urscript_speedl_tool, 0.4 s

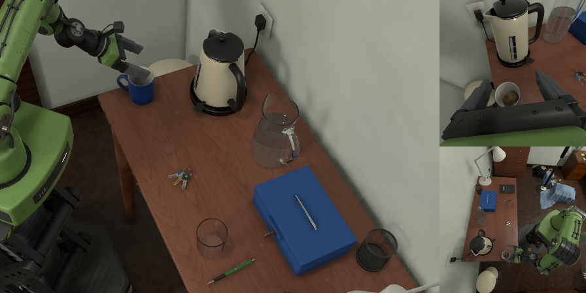R -133 1226 1124, 78 60 17, 26 -7 -96, 94. Camera 1409, 6 82 57, 100 -7 0

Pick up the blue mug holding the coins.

speedl(in_tool([-0.145, -0.057, 0.000, 0.07, -0.27, 0.12]), a=5)
rq_move(0)
